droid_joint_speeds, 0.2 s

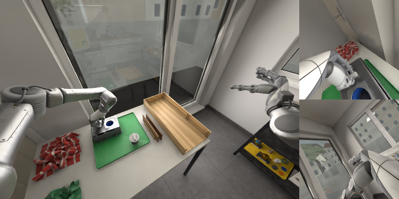R joints -14 131 -23 144 -27 -80 -146, 525 -395 513, 94 29 -17, 34 -87 37, 104, tips 9 -10 133, 25 112 135, 7 113 135, -11 113 131. L joints 74 49 -94 70 -101 96 -27, 608 349 105, -1 -1 -100, 44 -90 0, 9, tips 16 -36 134, 26 -60 136, 7 -61 135, -11 -47 60. Torso joints 791. Base. Camera 141 -1 720, 77 0 -64, 0 -100 0

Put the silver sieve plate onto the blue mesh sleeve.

[-0.01, 0.00, 0.01, 0.00, 0.00, 0.00, 0.00, 0.00, 0.000, 0.000, 0.000, 0.000, 0.000, 0.000, 0.000, 0.000, 0.000, 0.000, 0.000, 0.000, 0.00, 0.00, 0.00, -0.01, 0.00, 0.00, -0.01, 1.00, -0.004, 0.001, 0.005, 0.000, 0.000, 0.000, 0.000, 0.000, 0.000, 0.000, 0.000, 0.000, 0.000, 0.000, 0.000, 0.00]
